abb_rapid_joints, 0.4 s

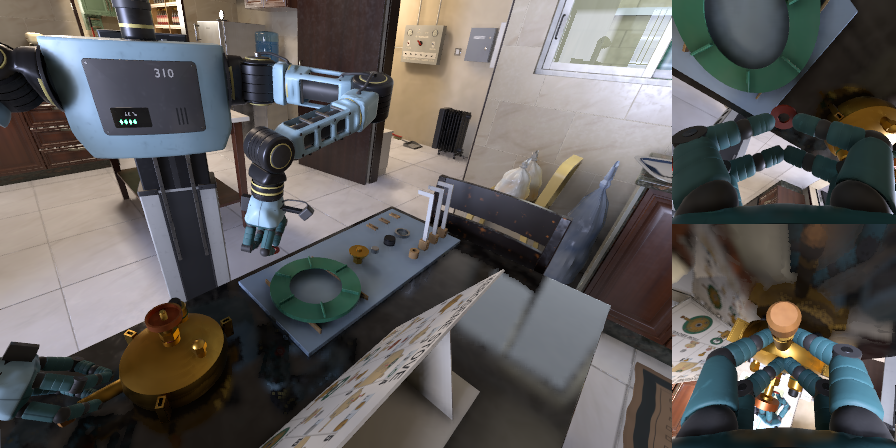R joints 45 42 -66 69 -63 62 -28, 494 -131 818, -5 78 -63, -88 -33 -34, 14, tips 18 -16 130, 19 14 130, -19 5 131, -19 -5 131. L joints 88 59 -103 127 -95 75 36, 360 168 918, -5 -9 -99, 85 -53 0, 14, tips 18 15 109, 19 -16 109, -19 -7 108, -19 6 108. Torso joints 726. Base. Camera 892 77 1302, -78 37 -51, 40 92 5
T_ROB_R: MoveAbsJ [45.2,41.9,-65.8,69.4,-62.8,62.3,-27.9], vmax, fine, tool0;
T_ROB_R: g_MoveTo 14.5;
T_ROB_R: Set_thumb [18.3,-16.2,130.4];
T_ROB_R: Set_index [18.6,14.5,130.3];
T_ROB_R: Set_middle [-18.6,5.3,130.7];
T_ROB_R: Set_ring [-18.6,-5.0,130.6];
T_ROB_L: MoveAbsJ [87.8,58.5,-102.7,126.6,-95.1,75.4,36.2], vmax, fine, tool0;
T_ROB_L: g_MoveTo 14.4;
T_ROB_L: Set_thumb [18.5,14.9,109.2];
T_ROB_L: Set_index [18.6,-15.7,109.0];
T_ROB_L: Set_middle [-18.6,-6.8,108.2];
T_ROB_L: Set_ring [-18.6,6.5,108.3];
Set_torso [725.6];
Set_base [0.0,0.0,0.0];

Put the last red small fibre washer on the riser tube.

T_ROB_R: MoveAbsJ [45.2,41.9,-65.8,69.5,-62.8,62.3,-27.8], vmax, fine, tool0;
T_ROB_R: g_MoveTo 0.0;
T_ROB_R: Set_thumb [18.0,-3.2,125.3];
T_ROB_R: Set_index [19.6,-6.5,120.3];
T_ROB_R: Set_middle [-18.6,-16.5,118.5];
T_ROB_R: Set_ring [-18.6,15.7,118.5];
T_ROB_L: MoveAbsJ [87.9,48.3,-99.7,120.5,-93.1,75.9,49.0], vmax, fine, tool0;
T_ROB_L: g_MoveTo 0.0;
T_ROB_L: Set_thumb [18.5,12.3,107.7];
T_ROB_L: Set_index [18.6,-12.4,106.9];
T_ROB_L: Set_middle [-18.6,-5.4,107.2];
T_ROB_L: Set_ring [-18.6,5.1,107.2];
Set_base [-0.1,-0.1,0.0];
